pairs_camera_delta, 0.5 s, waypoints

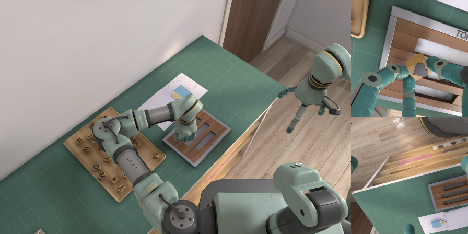R 415 -17 895, -1 54 84, -100 -2 0, 142, tips 0 -82 147, 71 41 147, -71 41 147. L 33 84 1105, -6 51 86, -9 -86 50, 18, tips 0 34 147, 7 -5 146, -7 -5 147. Base. Camera 1046, 1 -54 -84

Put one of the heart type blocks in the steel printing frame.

R: position x=+1 y=+0 z=+0 rotation rx=+0.1 ry=+0.0 rz=+0.0 | L: position x=+122 y=-19 z=+27 rotation rx=+4.9 ry=-20.3 rz=-31.7 grip=-15 thumb thumb_x=+0 thumb_y=-10 thumb_z=-3 index index_x=-4 index_y=+6 index_z=-3 middle middle_x=+5 middle_y=+6 middle_z=-3 | base forward=+0 left=+0 turn_left=+0.0
